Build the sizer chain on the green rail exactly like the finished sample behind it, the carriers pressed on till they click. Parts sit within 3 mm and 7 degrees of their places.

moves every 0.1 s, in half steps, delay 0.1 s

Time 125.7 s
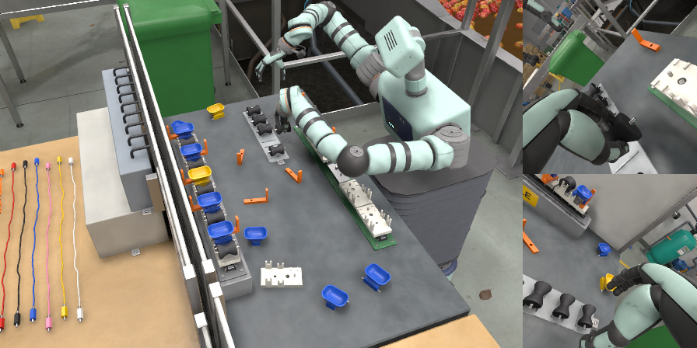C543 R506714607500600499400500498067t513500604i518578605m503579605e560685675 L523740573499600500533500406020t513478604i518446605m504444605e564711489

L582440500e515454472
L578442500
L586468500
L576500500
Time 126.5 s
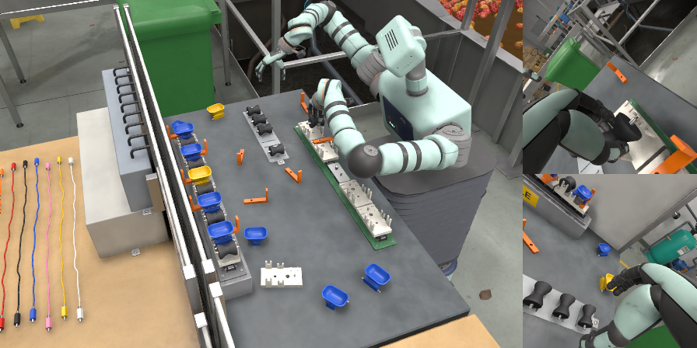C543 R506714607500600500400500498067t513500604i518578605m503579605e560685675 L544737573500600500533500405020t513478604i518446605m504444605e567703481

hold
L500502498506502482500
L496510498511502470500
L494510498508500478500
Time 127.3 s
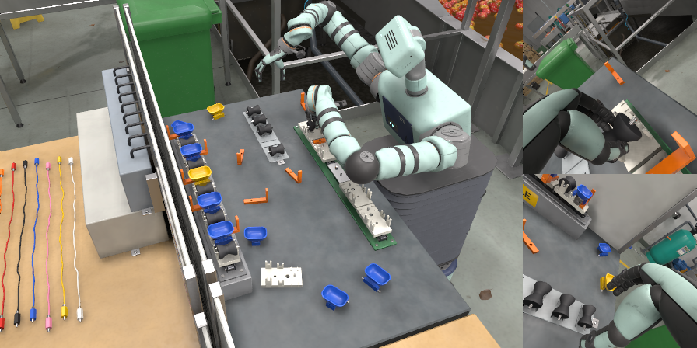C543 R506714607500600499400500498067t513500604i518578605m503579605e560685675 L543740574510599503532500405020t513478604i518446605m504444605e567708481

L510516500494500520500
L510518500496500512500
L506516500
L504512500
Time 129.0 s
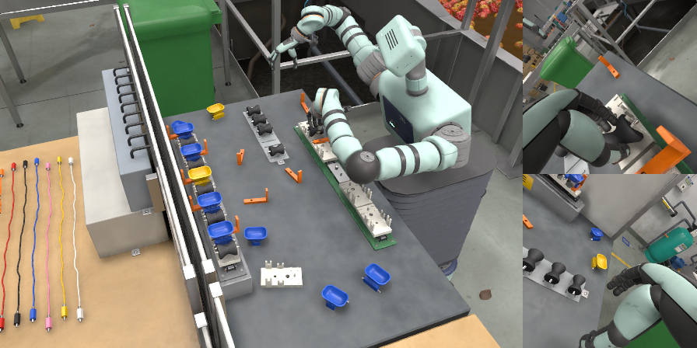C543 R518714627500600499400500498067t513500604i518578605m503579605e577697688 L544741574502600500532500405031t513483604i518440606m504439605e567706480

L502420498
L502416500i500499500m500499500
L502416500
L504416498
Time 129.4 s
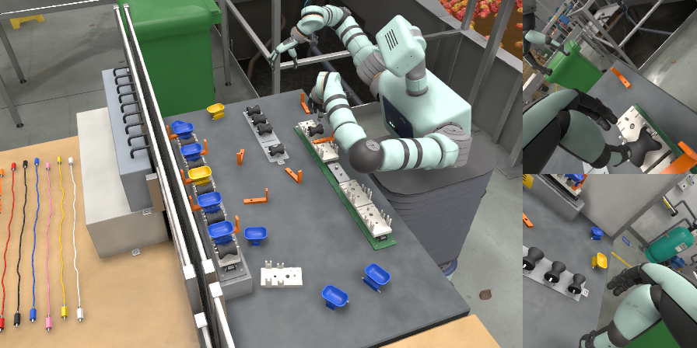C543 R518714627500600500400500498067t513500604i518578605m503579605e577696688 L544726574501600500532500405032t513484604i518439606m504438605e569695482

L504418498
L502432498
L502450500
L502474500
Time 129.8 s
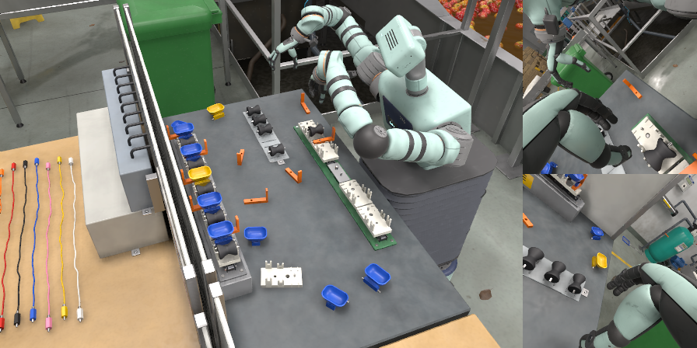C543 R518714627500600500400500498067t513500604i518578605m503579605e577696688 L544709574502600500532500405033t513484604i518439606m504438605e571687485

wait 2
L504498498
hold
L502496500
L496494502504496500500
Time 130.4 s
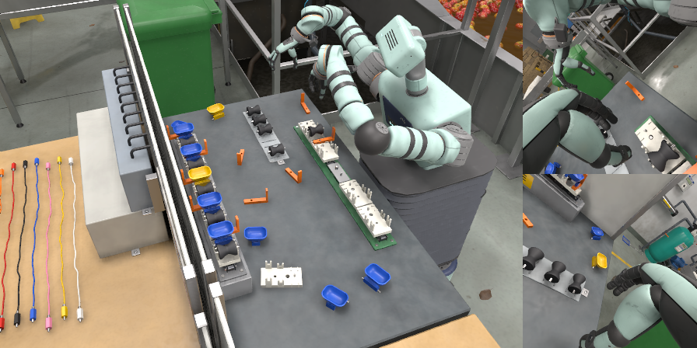C543 R518714627500600500400500498067t513500604i518578605m503579605e577696688 L544708574502600500532500405033t513484604i518439606m504438605e571686485

L484492506508490502500
L472488511514484506500
L458482517520480510500
L446474521526476515500e498506500
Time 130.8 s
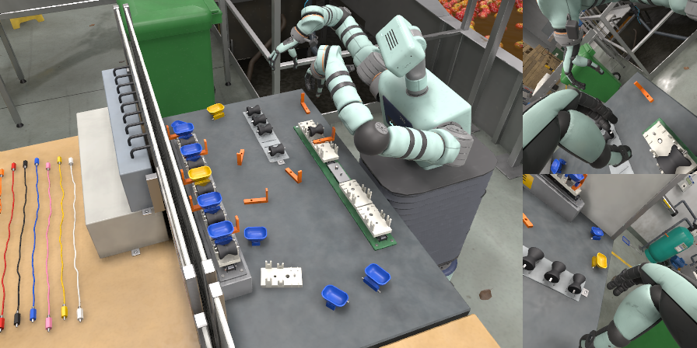C543 R518714627500600500400500498067t513500604i518578605m503579605e577696688 L539707576498600508540508409033t513484604i518438606m504438605e570688485

L435466523532472517500e498506500
L428456520540470521500e498504500
L420446518545472525500e498508498
L420434516549476531500e496514498
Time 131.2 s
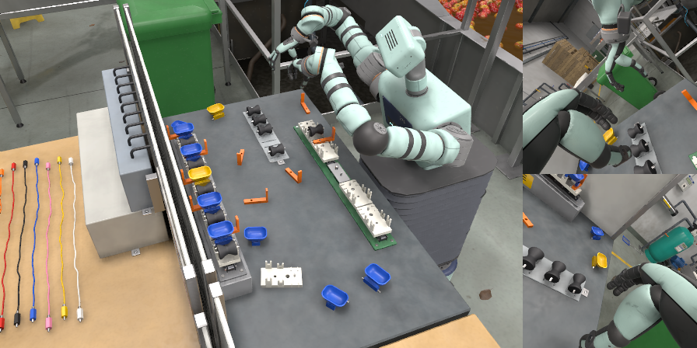C543 R518714627500600499400500498067t513500604i518578605m503579605e577697688 L520697583479591535556540427033t513484604i518438606m504438605e570688485

L428426514551482535500e494514502
L440418511551492539500e494514502
L456416507549502543500e494514502
L476422505545514543500e494514502
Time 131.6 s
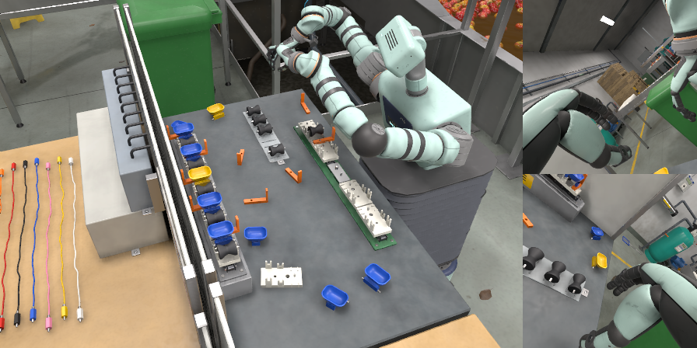C543 R518714627500600499400500498067t513500604i518578605m503579605e577697688 L506680586454564562543577453033t513484604i518438606m504438605e569690486

R504496498 L500432508537526543500e494518502
L520450508525534543500e492518506
L536472509511542538500e496510506
L546496509497546532500e492510512
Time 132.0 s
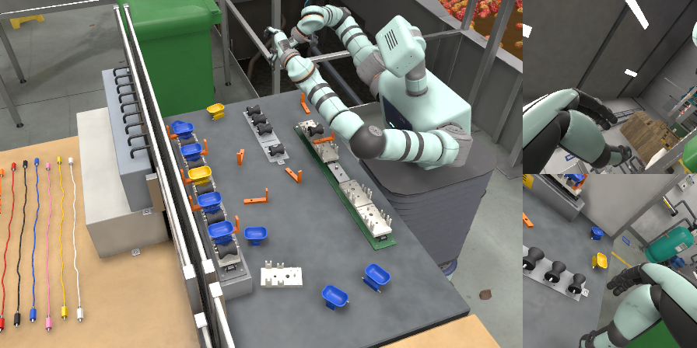C543 R518714627500600500400500498067t513500604i518578605m503579605e577697688 L508668589457536583507593463033t513484604i518438606m504438605e568691486

L546520507481544524500e494508512
L540538501470540513500e496500514
L530554493458534505500e496494518
L514564484450524499500e496496520
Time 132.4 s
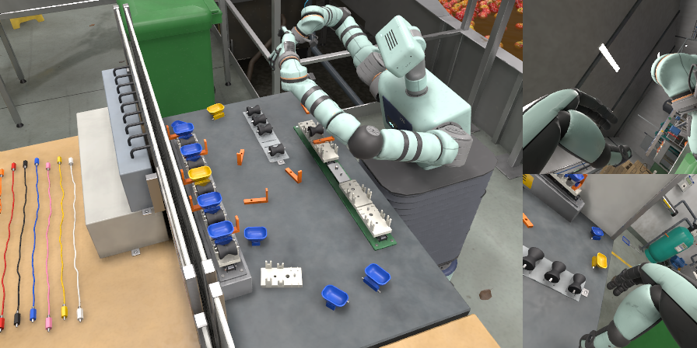C543 R518714627500600500400500498067t513500604i518578605m503579605e577697688 L516675590476546585485585450033t513484604i518438606m504438605e568692489

L501568474444512493500e498496518
L491568462440502487500e500490518
L483566452440492483500e498492518
L477560445442484483500e498496518
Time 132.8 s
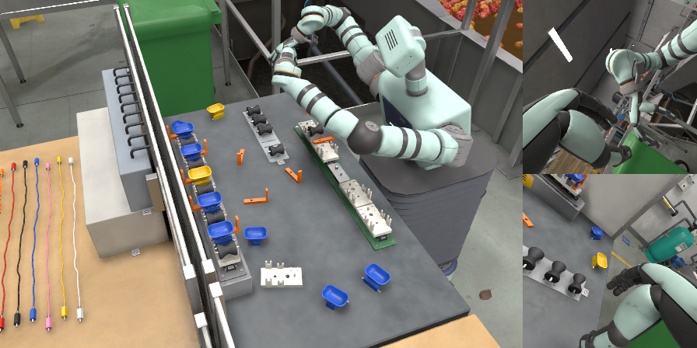C543 R518714627500600500400500498067t513500604i518578605m503579605e577697688 L516691583487579560486559420033t513484604i518438606m504438605e567690491

L475552441446476481500e498496516
L477542441452472481500e500488516
L477536441458472483500e500490516
L481522446464472487500e498496514
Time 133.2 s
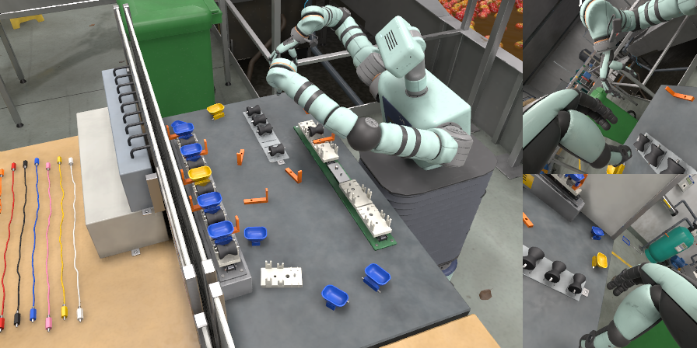C543 R518714627500600499400500498067t513500604i518578605m503579605e577696688 L510703569493597525509525404033t513484604i518438606m504438605e568688494

L485518454470472489500e498498512
L489512462476476491500e498498512
L493506472482482494500e498496514
L498504482488488496500e498502510
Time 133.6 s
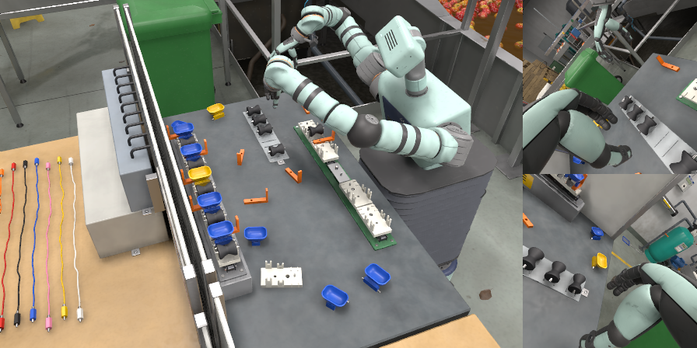C543 R518714627500600500400500498067t513500604i518578605m503579605e577697688 L506708559499600504529504404033t513484604i518438606m504438605e567688495

L500500490e498504506
L502498496e500500504
Le500500504
hold
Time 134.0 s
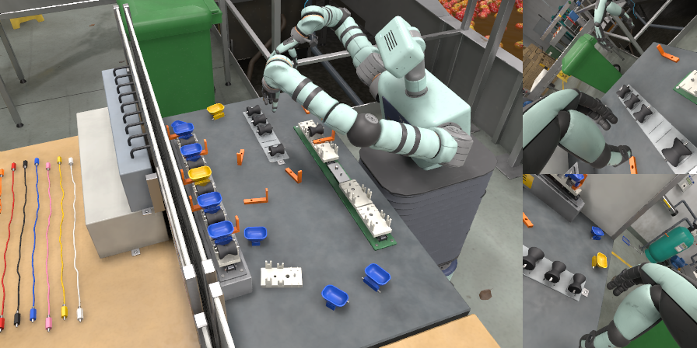C543 R518714627500600499400500498067t513500604i518578605m503579605e577697688 L505708557500600500532500405033t513484604i518438606m504438605e568687495

hold
hold
L504524498t500502500i500497500m500498500
L504554498
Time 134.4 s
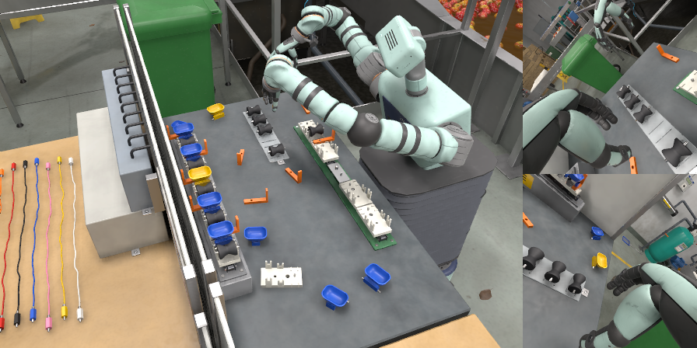C543 R518714627500600499400500498067t513500604i518578605m503579605e577697688 L505709557500600500532500405033t513484604i518438606m504438605e567689494

L504578498i500498500
L504592498
L502600498
L504598498
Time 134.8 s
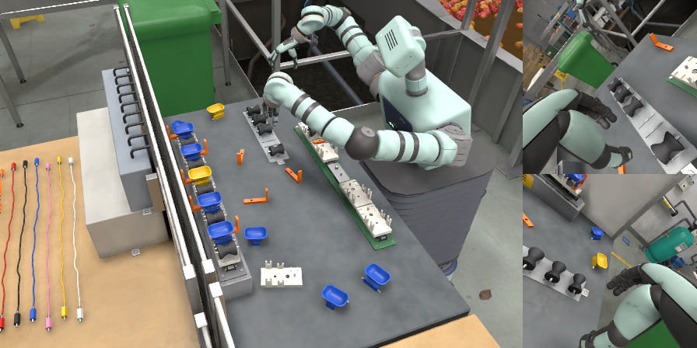C543 R518714627500600500400500498067t513500604i518578605m503579605e577697688 L505728557500600500532500405037t513485604i518436606m504436605e565700488

L504580498
L504554498
L504526500
hold
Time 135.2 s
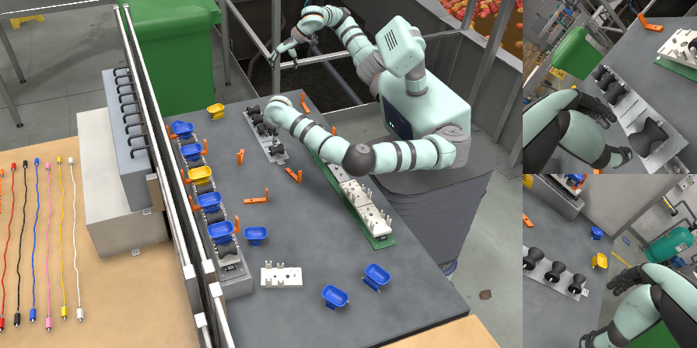C543 R518714627500600499400500498067t513500604i518578605m503579605e577697688 L505744557500600500532500405037t513485604i518436606m504436605e565708486

hold
L504496498
hold
L506498498
L518508504500498500500
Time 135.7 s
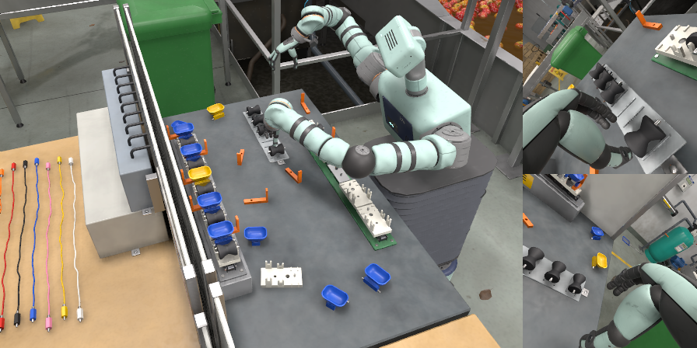C543 R518714627500600500400500498067t513500604i518578605m503579605e577697688 L506744557500600500532500405037t513485604i518436606m504436605e565708486

L530522509
L524538505
L510546500
L504536500
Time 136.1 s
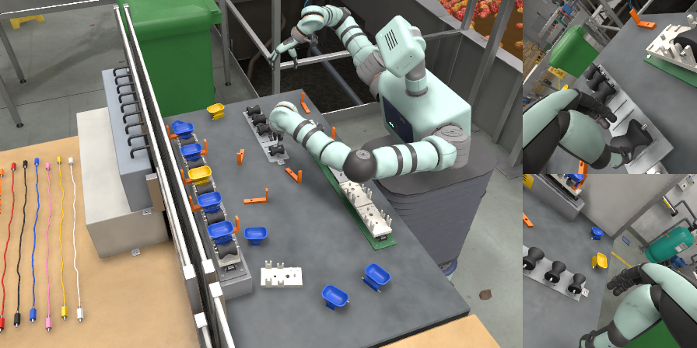C543 R518714627500600499400500498067t513500604i518578605m503579605e577697688 L510751558500600500533500406037t513485604i518436606m504436605e565712483

L504520500
hold
hold
L502496498
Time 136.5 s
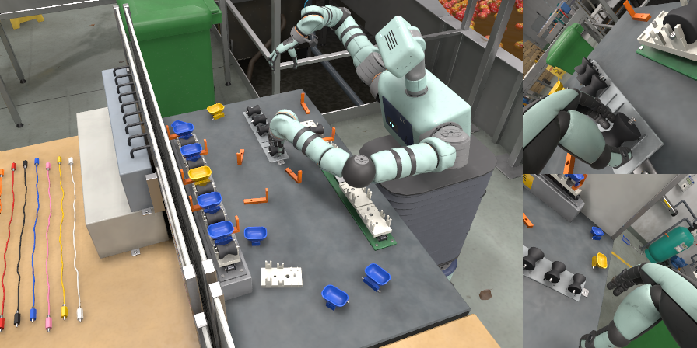C543 R518714627500600499400500498067t513500604i518578605m503579605e577697688 L510755559500600500533500406037t513485604i518436606m504436605e565714483

hold
R504498498500502500500t500504500i500497500m500497500 Lt500497500i500504500m500502500
R506502498500516500500t500510500i500491500m500492500 L502498500t500495500i500506500m500504500
R512508498500532500500t500513500i500487500m500488500 Li500506500m500504500
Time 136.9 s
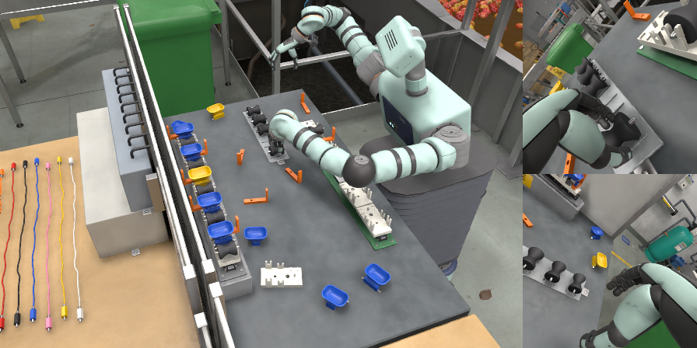C543 R519715627500600499400500507055t513506604i518573605m503574605e577696688 L510755559500600500533500406030t513482604i518440606m504438605e565714483

R516512496500548500500t500513500i500488500m500488500 L502498498t500496500i500506500m500504500
R520516494502558500500t500512500i500488500m500488500 Lt500496500i500506500m500504500
R520518494502562500500t500502500i500498500m500499500 Li500506499m500504500
R520520494500562500500t500510499i500494499m500497499 Lt500501500i500501499m500504500
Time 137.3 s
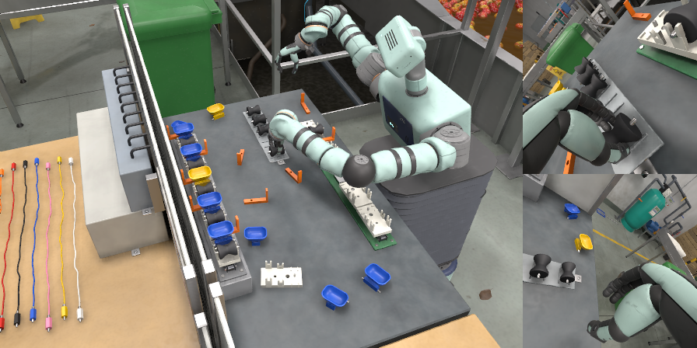C543 R523720626500600500413500548034t513516604i518562605m503564605e571692684 L509755559500600500533500406024t513480605i518445606m504443605e565714483

R520518494500562500500t500501500i500497500m500496500 Lt500495499i500504499m500501500
R520518494502562500500t500503500e457472465 Lt501485496i499510497m500502499
R520520494500562500500t500506499i500495500m500497500e463470463 Lt502476492i499515495m500505497
R522518494500562500500t500500501i500500501m500499500e471466463 Lt503475492i499516495m500507498
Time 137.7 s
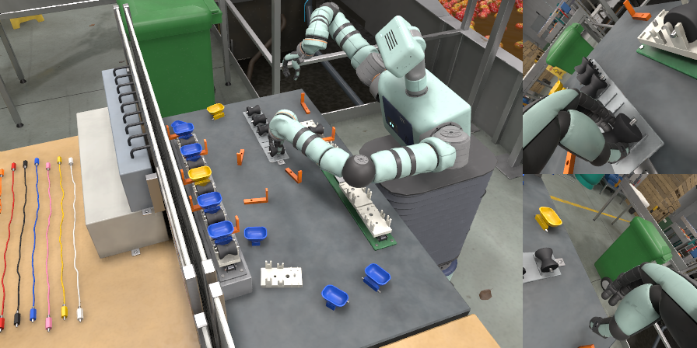C543 R526724625499600499440500580025t513521604i518557605m503559605e562686677 L509756559500600500533500406021t512478604i517446605m504443605e565714483

R522516496500562498500t500499500i500501500e475466463 Li500516494m500507497
R520516496502562498500e475470465 L504492498
R520518496502562500500t500499500e477476467 L506470496
R520518496500562500500e479488474 L510446490m500507498
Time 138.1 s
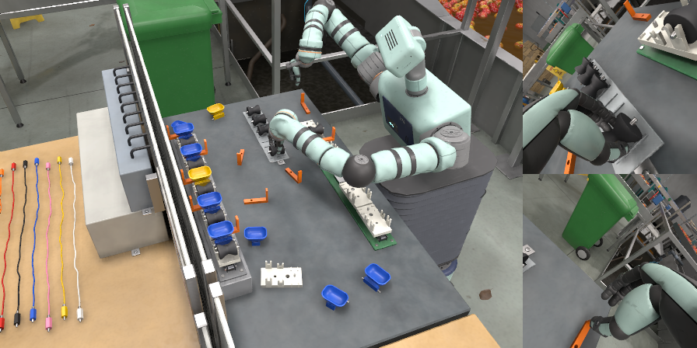C543 R530729624500600500483500599026t513520604i518558605m503559605e557680670 L510753558500600500533500406021t513478604i518447605m504443604e565712483

R520518496500562500500e478498480 L529436467
R520518494500562500500e478504484 L549442441
R522518492500562500500e480510490 L562462421
R522518494500562500500e486512496 L566478413
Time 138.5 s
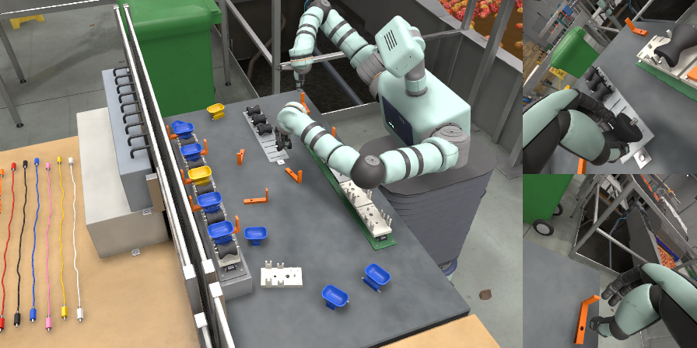C543 R534734623500600500530500595026t513520604i518558605m503559605e554680667 L518742547499600500533500406021t513478604i518447605m504443605e572707470

R520518496500562500500e490514500 L568486413
R518518496500562500500e490524506 L568486415500502498500
R518518496500562500500e492530512 L568484415
R520520496500562500500 L568484415
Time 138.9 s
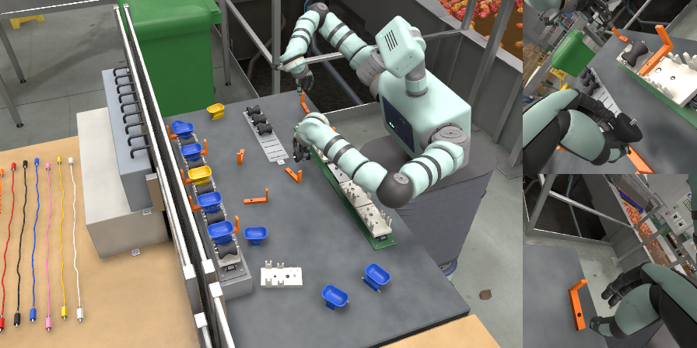C543 R538739622500600500571500571026t513520604i518558605m503559605e552685669 L533739528499600500533501405021t513478604i518447605m504443605e587706452

R520520496500562502500 L568484413
R520518496500560500500 L568484413
R516514498500550500500 L568484413
R512510498500536500500 L568484415
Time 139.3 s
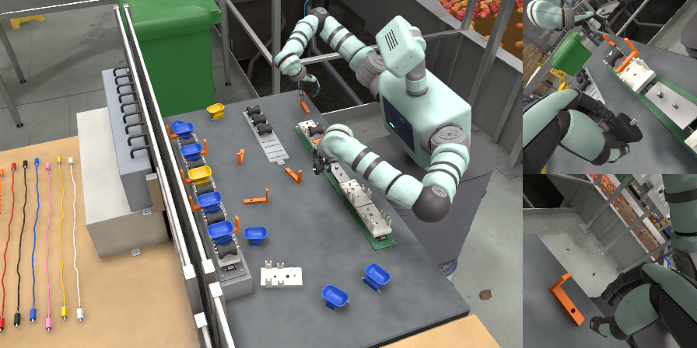C543 R541743622500600500594500534026t513520604i518558605m503559605e555691674 L547736510499600500533501405021t513478604i518447605m504443605e607704440

R508504498500520500500 L568484415500502498500
L568484413
R502496500 L568484413
L568484415
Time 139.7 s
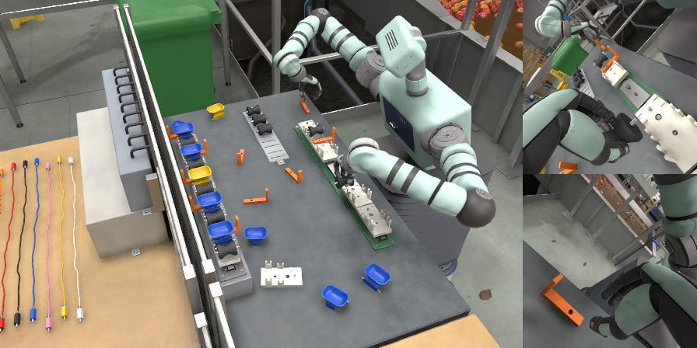C543 R542744621500600500597500526026t513520604i518558605m503559605e555692675 L561733491499600501532501405021t513478604i518447605m504443605e631700435

L566484415
L566486415
L566494415
L562506421
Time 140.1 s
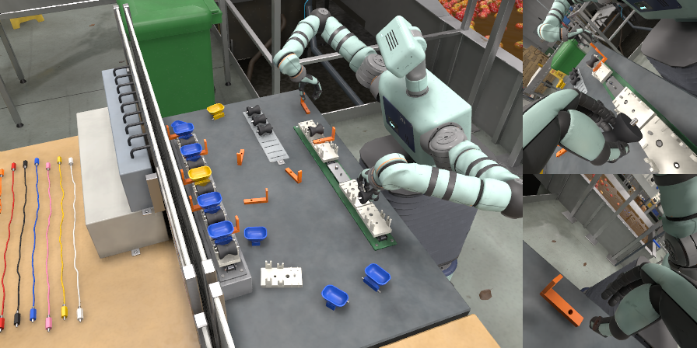C543 R542744621500600500597500526026t513520604i518558605m503559605e555692675 L577732471499600501532501405021t513478604i518447605m504443605e652693438

L543524447
L523536474
L508526490
hold
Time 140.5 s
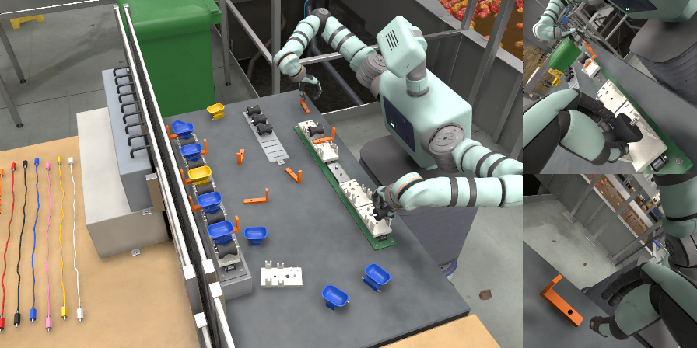C543 R542744621500600500597500526026t513520604i518558605m503559605e555692675 L581737465500600501532501405021t513478604i518447605m504443605e659691441

hold
hold
hold
hold
R500498504 L500498502
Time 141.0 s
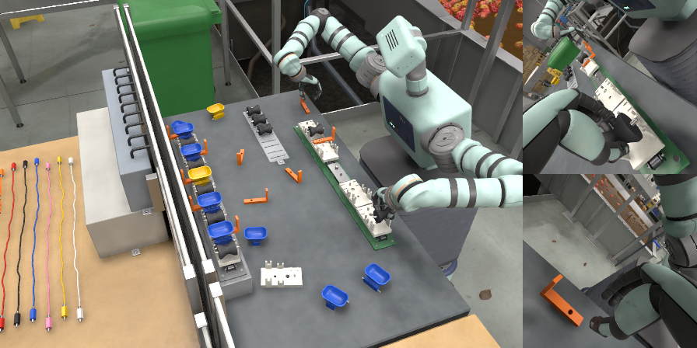C543 R542744621500600500597500526026t513520604i518558605m503559605e555692675 L581737465500600500532500405021t513478604i518447605m504443605e659691441

hold
R502498502 L502496502
hold
hold
R498510518 L500500504504498486500
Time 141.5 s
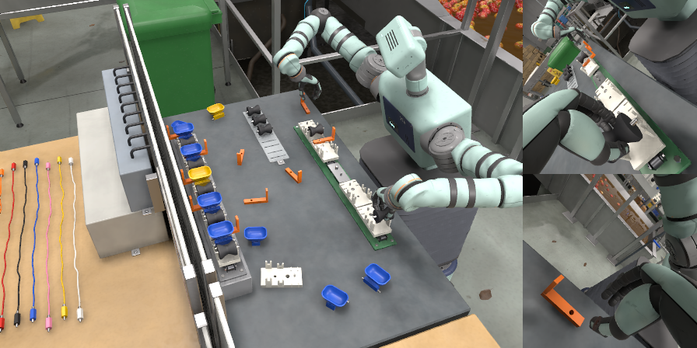C543 R542744622500600500597500526026t513520604i518558605m503559605e556692675 L581737465500600500532500405021t513478604i518447605m504443605e658691441

R495528530 L496504504509496474500
R496556522 L492506502504496480500
R498576510 L494506500
R502556502500498502500 L498506500498500506500t504476491i499514495
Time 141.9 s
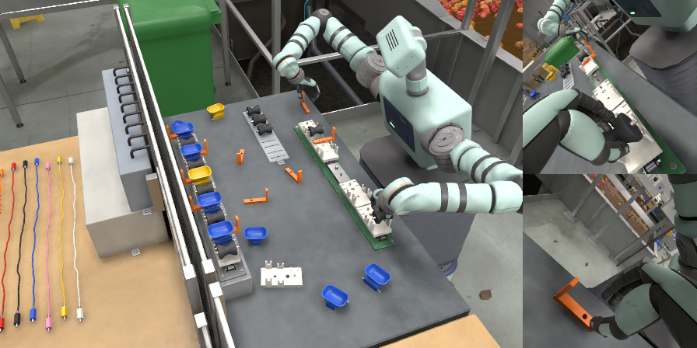C543 R541756626501600500597499526026t513520604i518558605m503559605e556695676 L580739465513599504534499406021t513478604i518447605m504443605e652694438

R504524500 L504506500496500512500
R504506500 L510510502494500518500
L510516504494500520500
L508518504498500512500
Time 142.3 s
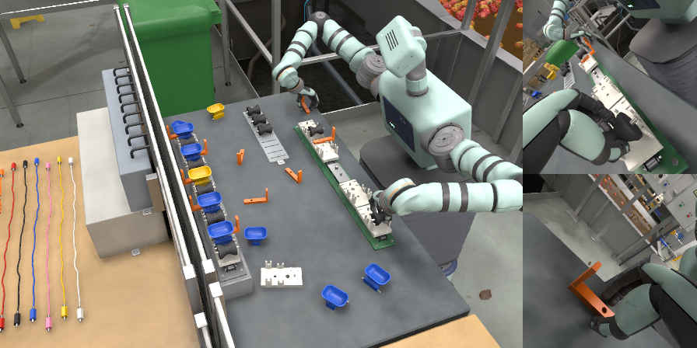C543 R541760626500600500596500527026t513520604i518558605m503559605e555695676 L581742466503600501534500406020t514478604i518446605m504443605e658691441

L504516502
L502514500
L502508500
hold
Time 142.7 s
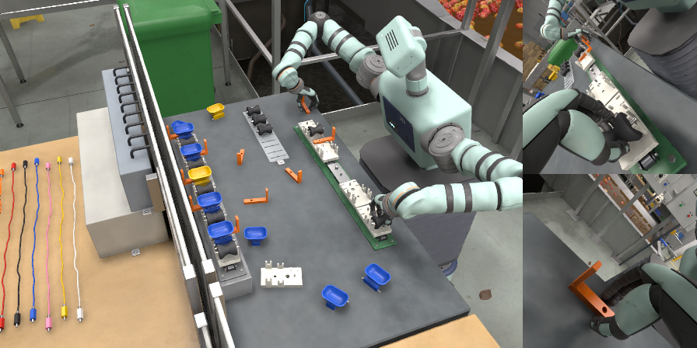C543 R541760626500600500596500527026t513520604i518558605m503559605e555695676 L581746466500600500534500406020t514478604i518446605m504443605e658691441

R502498502 L504498502
hold
hold
Rt500503500i500498500m500497500 L502496502t502482494i499512496m500506498
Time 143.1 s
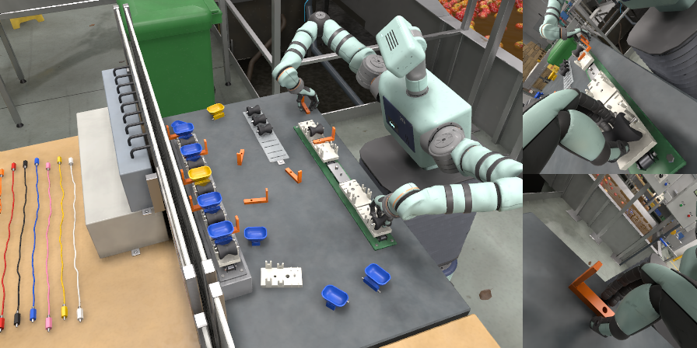C543 R541760626500600500596500527026t513520604i518558605m503559605e555695676 L581746466500600500534500406020t513478604i518446605m504443605e658691441

Rt500505500i500495500m500495500 Lt500494499i500504499m500502500
R502496502502502500500m500495500 Lt500501500i500499500m500499500
Rt500504500i500495500m500495500 L502496500t500501500i500499500
R502498500500500500500t500504500i500495500m500495500 Lt500501500i500498500m500498500
Rt500504500i500495500m500495500 L502492500t500501500i500498500m500497500
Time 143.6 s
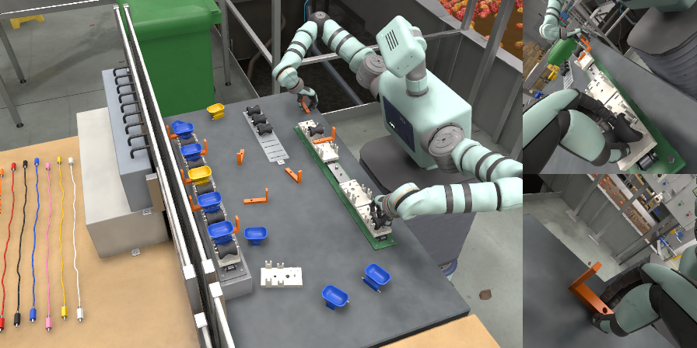C543 R541760626500600501597500526015t513525604i518553605m503553605e555695676 L581746466500600500534500406025t513480604i518445606m504442605e658691441

Rt500504500i500495500m500495500 L502470502t500504500i500493500m500495500
Rt500503499i500498499m500499499 L498450506500504502500
Rt501510496i499494497m500498498 L479446528500514502500t500502500i500496500m500499500
Rt501517494i499491496m500496497 L457452551500526500500
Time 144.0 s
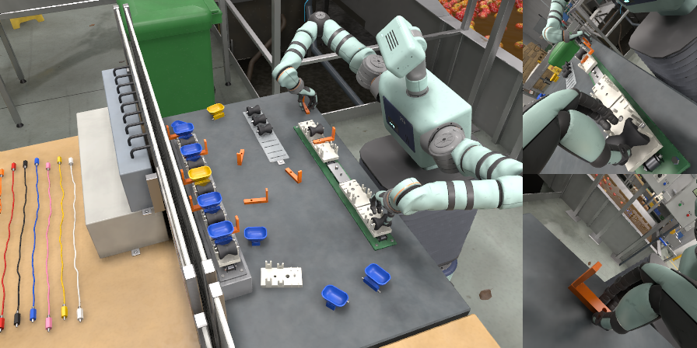C543 R541760626500600501596500526011t513526605i518550605m503550605e555695676 L580739467499600500532500405033t513484604i518438606m504437605e656692440

Rt502517494i499490496m500495498 L443476567500536498500e389546466
R500494500 L436500575500540500500
R502470500500498500500i500489496m501494498 L434508579500542502500m499500500
R502446498500492500500t501516494 L436508581500542502500
